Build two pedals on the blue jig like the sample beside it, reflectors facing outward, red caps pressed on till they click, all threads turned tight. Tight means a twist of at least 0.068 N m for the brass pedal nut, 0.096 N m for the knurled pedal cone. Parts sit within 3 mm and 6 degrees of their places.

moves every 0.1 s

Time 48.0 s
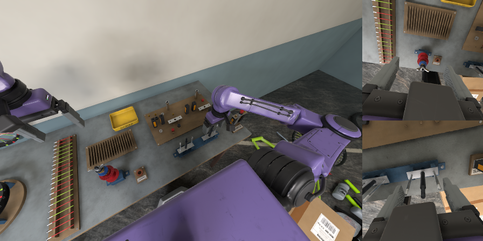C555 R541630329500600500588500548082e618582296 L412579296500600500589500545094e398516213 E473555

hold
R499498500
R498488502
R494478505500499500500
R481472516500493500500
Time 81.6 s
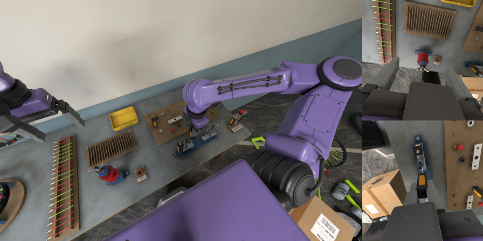C555 R514614315500600500452500588021e598549317 L412579296500600500589500545094e398516214 E473555

R500532500
R500538500
R500542500
R500541499e495517510
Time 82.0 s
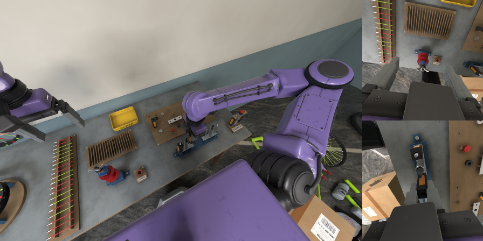C555 R514627315500600499452501588021e596552319 L412579296500600500589500545094e398516213 E473555

R500533499e496514508
R500524499
R500514500
hold
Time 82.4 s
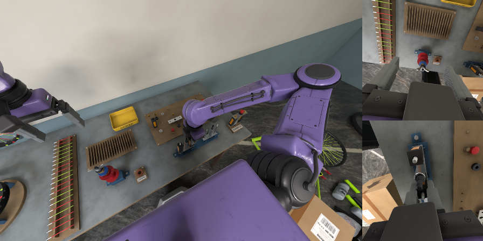C555 R514635315500600500452500588021e595556321 L412579296500600500589500545094e398516213 E473555

R500502500
hold
hold
R500500500500500500512
hold
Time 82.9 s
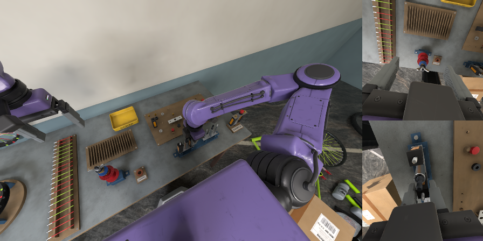C555 R514635315500600500452500588033e595556321 L412579296500600500589500545094e398516213 E473555

hold
hold
R500494500
R500483500
R501470503500504500500
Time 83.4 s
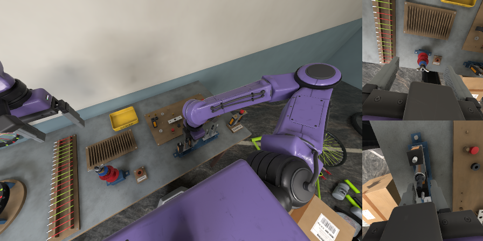C555 R514633315500600500452500588033e595555321 L412579296500600500589500545094e398516213 E473555

R501460508500513500500
R502462521500524500500
R504473540500533500500
R506488557500540500500e503499497
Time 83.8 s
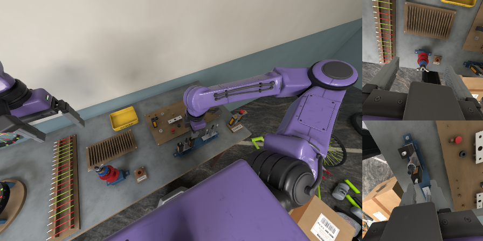C555 R515622321499600500471500596033e598552318 L412579296500600500589500545094e398516214 E473555

R508499569500545500500e497502502
R509506575500548499500e493501506
R509509577500549499500
R509511577500550499500
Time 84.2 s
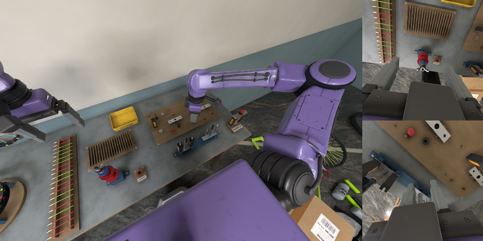C555 R517622343500600499522501598033e596552319 L412579296500600500589500545094e398516213 E473555

R509511577501550500500
R509511577501549500500
R509511575501547500500e471497516
R507513564501542499500e471501516
